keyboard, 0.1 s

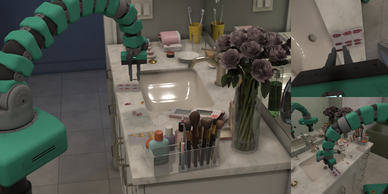R -70 890 1958, 0 100 1, -100 0 -5, 21. Camera 934, -1 45 89, 100 3 0

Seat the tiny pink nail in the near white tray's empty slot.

> f1 w1 x3
